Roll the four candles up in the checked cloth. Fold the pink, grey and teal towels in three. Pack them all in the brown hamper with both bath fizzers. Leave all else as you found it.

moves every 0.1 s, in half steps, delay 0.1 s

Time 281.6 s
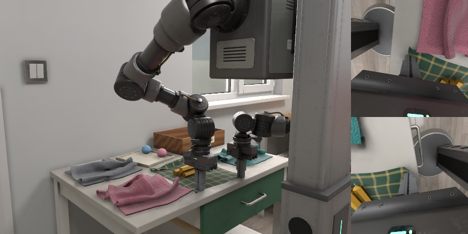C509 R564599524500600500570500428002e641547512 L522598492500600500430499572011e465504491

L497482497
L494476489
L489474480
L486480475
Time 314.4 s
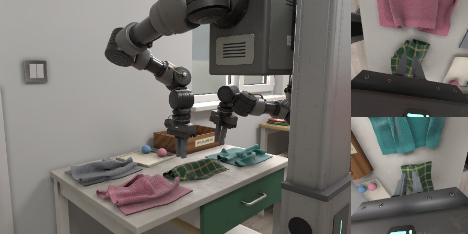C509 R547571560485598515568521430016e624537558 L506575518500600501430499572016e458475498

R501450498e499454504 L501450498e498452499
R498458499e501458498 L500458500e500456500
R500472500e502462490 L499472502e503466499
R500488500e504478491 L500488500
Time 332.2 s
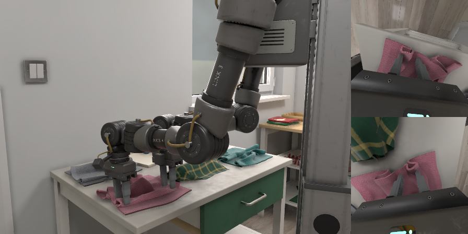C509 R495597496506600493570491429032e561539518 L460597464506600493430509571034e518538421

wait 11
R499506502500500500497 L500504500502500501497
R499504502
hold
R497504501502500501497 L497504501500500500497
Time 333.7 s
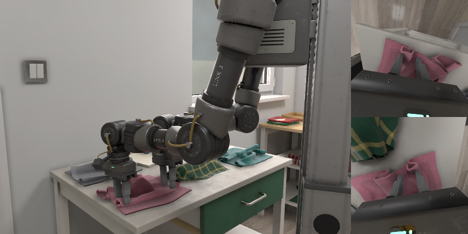C509 R495597496506600493570491429030e561539518 L460597464506600494430509571032e518538421

hold
R497504501502500501497 L499504502500500500497
hold
R499502502500500500497 L500504500500500500497
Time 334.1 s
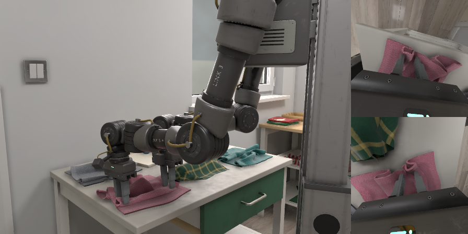C509 R495597496506600494570491429026e561539518 L460597464507600494430509571027e518538421

hold
R499504502500500500497 L497504501500500500497
hold
R499504502502500501497 L499504502502500501497
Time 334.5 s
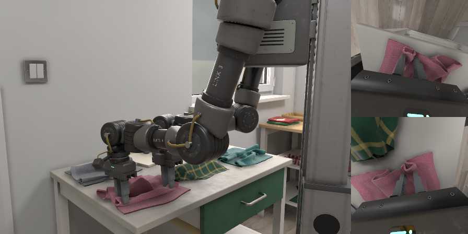C509 R495597496506600493570491429021e561539518 L460597464507600493430509571022e518538421

hold
L500504500500500500497
hold
hold
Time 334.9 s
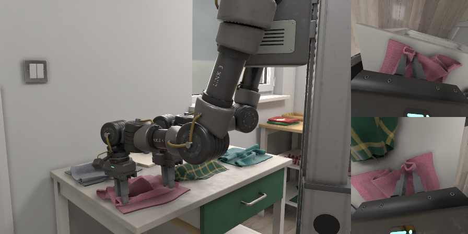C509 R495597495506600494570491429019e561539519 L460597464507600494430509571017e518538421

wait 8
R497500501499500502496 L499502502502500501496
L499500502
R499498502500500500496 L499498502500500500496
R499498502502500501496 L497498501499500502496
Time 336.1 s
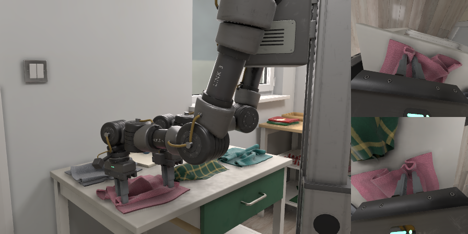C509 R495597496506600493570491429015e561539519 L460597464507600494430509571015e518538421

hold
R499502502500500500497 L500500500500500500497
hold
R500500500500500500497 L500500500500500500497
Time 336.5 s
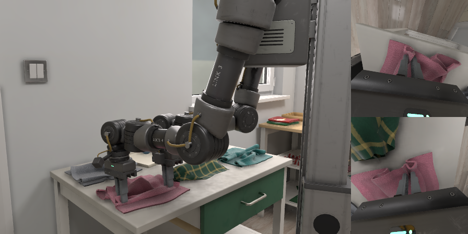C509 R495596496506600494570492429009e561539519 L460596464506600494430509571010e518538421

R500500500
hold
hold
hold
R500502500500500500490
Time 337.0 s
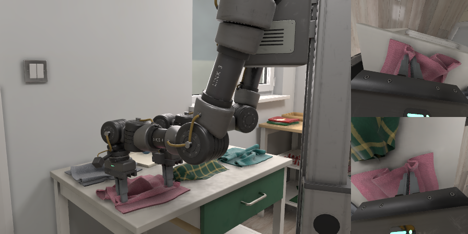C509 R495596496506600494570492429005e561539519 L460596464506600494430509571008e518538421

hold
hold
R500494500501500503500 L498496499504500501500
R497486501501500507500 L498488499505500504500
R497474503504500512500 L497476501508500507500
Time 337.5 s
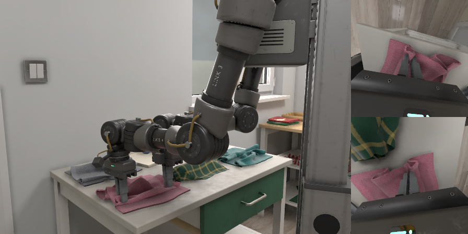C509 R495596496505600494570492429004e561539520 L460596464506600494430508571008e518538421

R496462505503500519500 L497464503511500511500
R495454507502498522500 L496456505512500513500
R494450509501498524500 L493452506514500514500
R493444512500498528500 L490444509516500515500
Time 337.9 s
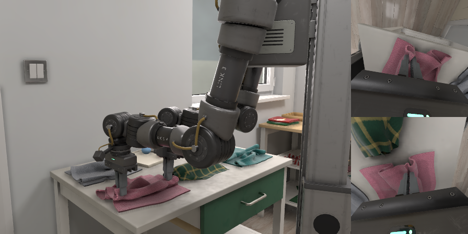C509 R494589497493600496570502429004e563540528 L459589465499600501430498571007e522539418

R489438517498498532500 L487438510516500515500
R484432519497496535500 L485430516516500515500
R483426521498494538500e499488577 L484426517517500516500
R483424521500494537500 L485424516517500518500
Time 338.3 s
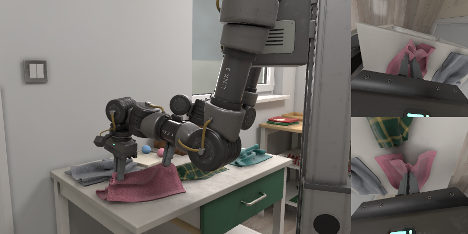C509 R492576500472596495570517430004e565539542 L457576467488599512431483570007e525540417

R483420521501494535500 L486422514517500518500
R485420516503494531500 L486422514517500518500
R487416512503492531500 L487418512517500516500e499498508
R488414513503492529500 L487416510517500516500
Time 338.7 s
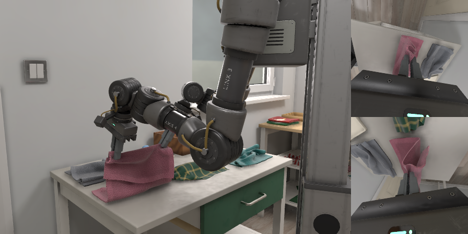C509 R488560504449586494566534433004e556531563 L454560470476594524434466567007e526540419

R491412511504492527500 L487414512517500518500
R493410512507492526500 L489412511517500518500
R496410511507490525500e416374554 L490410509517500518500
R499426508507492520500e446414528 L493424506516500515500
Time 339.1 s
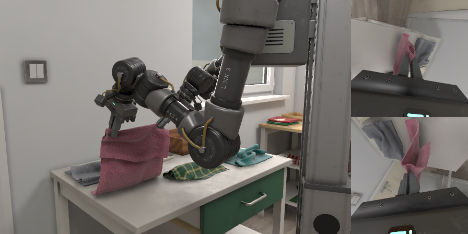C509 R486542507432573493560550438004e534505586 L451542472466587535439451562007e525539421

R499446504505494515500 L496446505511500511500
R499470502503498508500 L497472503
R499488502 L497490501
hold
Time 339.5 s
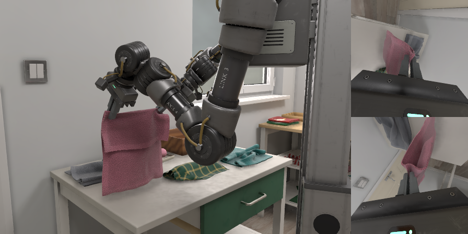C509 R485530508425566492557558442004e527492590 L451530474459581542443441558007e523538425

hold
hold
hold
hold
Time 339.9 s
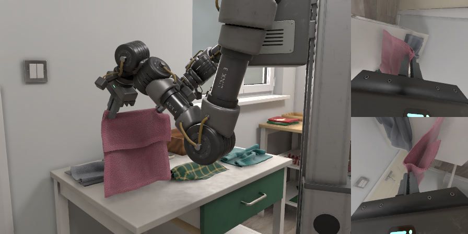C509 R485530508425566493557558442004e527492590 L450530474459581542443441558007e523538425

hold
hold
hold
hold
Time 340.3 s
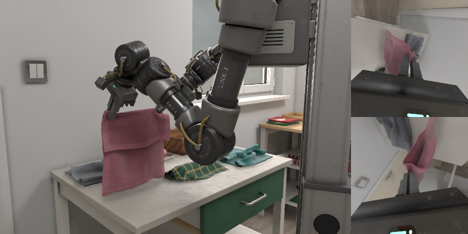C509 R485530508425566493557558442004e527492590 L450530474459581542443442558007e523538424

hold
hold
hold
hold
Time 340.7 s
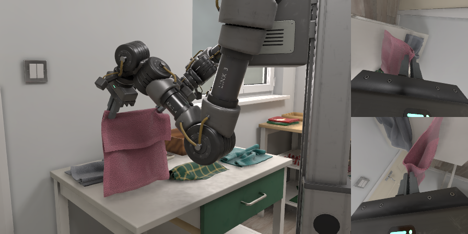C509 R485530508425566493557558442004e527493590 L450530474459581542443442558007e523538424

hold
hold
hold
hold
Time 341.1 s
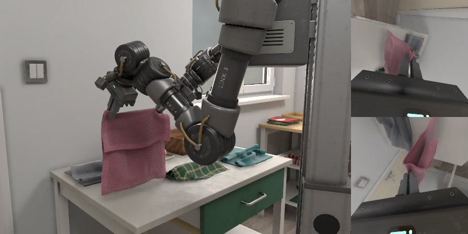C509 R485530508425566493557558442004e527493590 L450530474459581542443442558007e523538424

hold
hold
hold
hold
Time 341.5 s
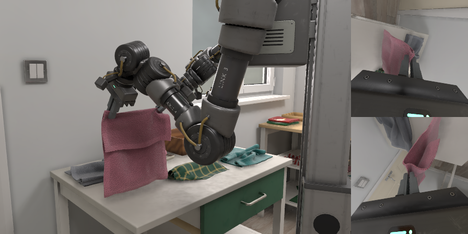C509 R485530508425566493557558442004e527492590 L450530474459581542443442558007e523538424

hold
hold
hold
hold
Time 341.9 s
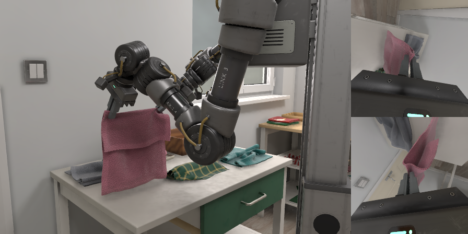C509 R485530508425566493557558442004e527492590 L450530474459581542443442558007e523538424

hold
hold
hold
hold
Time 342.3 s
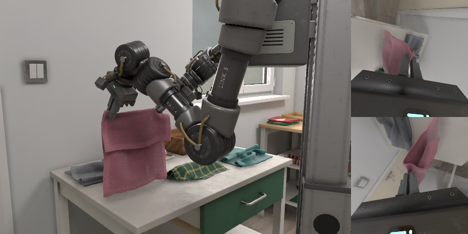C509 R485530508425566493557558442004e527492590 L450530474459581542443442558007e523538424

hold
hold
hold
hold
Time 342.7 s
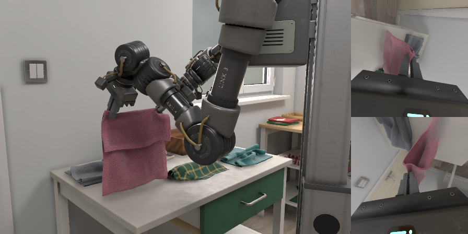C509 R485530508425566493557558442004e527492590 L450530474459581542443442558007e523538424

hold
hold
hold
hold
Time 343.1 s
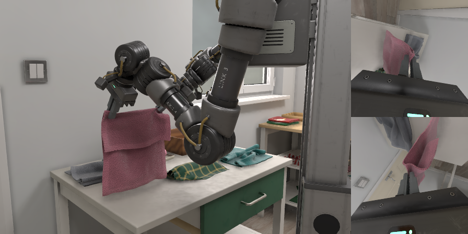C509 R485530508425566493557558442004e527492590 L450530474459581542443442558007e523538424

hold
hold
hold
hold
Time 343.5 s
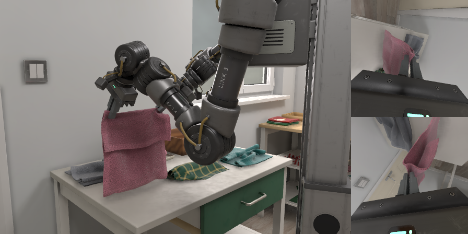C509 R485530508425566493557558442004e527492590 L450530474459581542443442558007e523538424

hold
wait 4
R509500489503498503500 L508500486503498503500
R519502475504498506500 L519500475505498504500
R526502463503498508500 L528504464506500507500
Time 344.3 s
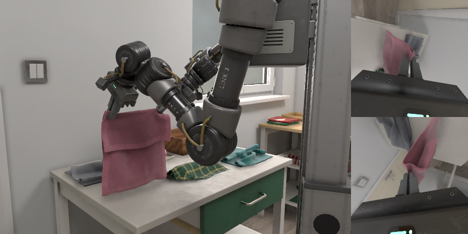C509 R486530507424565493557560443004e526492589 L451530472458580543444440557007e524539424

R529506460503498508500 L526506461506500507500
R523508469503498508500 L522508468504498506500
R513510484502498505500 L512510481503498503500
R500514500 L500514500
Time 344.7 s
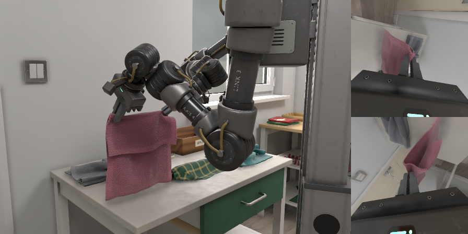C509 R491532499421560493554564445004e519494580 L456532465455577545446436554007e535541422

R488516513499502497500 L488516513498500499500
R479518524498502495500 L478518523495500496500
R473520530499502493500e518484535 L472520527495500496500
R470524531497504490500e528492537 L469524529493500495500
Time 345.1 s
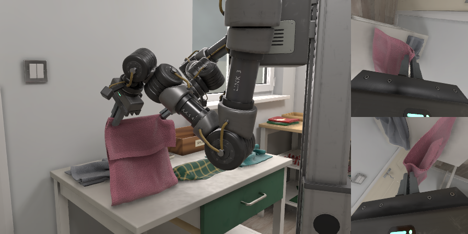C509 R488535502422562493555563444004e520494581 L454535468456578544445438555007e535540423

R474526528496504488500 L472526527494500493500
R478522521496504488500 L476522523492500493500
R481516514496502490500 L484520519492500493500
R482514512495502491500 L485518516491500494500
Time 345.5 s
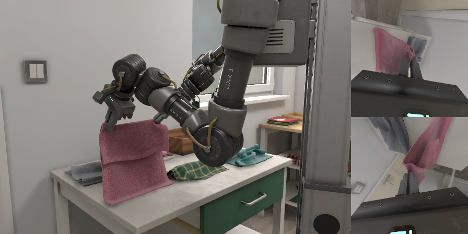C509 R483540508427569494558556442004e529497588 L448540474460582540442443558007e528539425

R478512513497502492500 L486518514494500493500
R478514517497504490500e596616427 L484520513492500493500
R478518521497506490500e584604404 L485520516492500493500
R479524526498506488500e573588394 L483520515492500493500
